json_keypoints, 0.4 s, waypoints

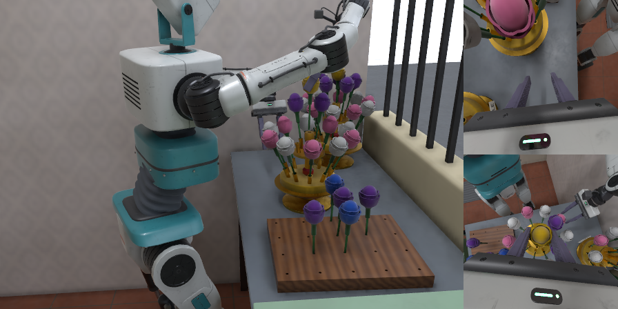R 482 -34 409, -35 32 -88, 70 71 -2, 53. L 479 179 142, -11 -40 -91, -96 27 -1, 54. Base. Camera -320 -1118 704, 41 84 -36, 89 -45 -3
{"right": {"points": [523.7, -71.8, 515.3, 456.5, -59.6, 410.1, 507.9, -7.9, 408.6]}, "left": {"points": [491.7, 227.7, 250.6, 443.1, 189.3, 141.3, 514.6, 169.3, 141.8]}, "base": [0.0, 0.0, 0.000]}

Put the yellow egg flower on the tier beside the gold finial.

{"right": {"points": [525.1, -74.3, 491.4, 458.1, -59.4, 387.0, 506.8, -10.4, 385.6]}, "left": {"points": [491.4, 228.0, 250.6, 442.7, 189.6, 141.3, 514.3, 169.6, 141.7]}, "base": [0.2, 0.0, 0.000]}
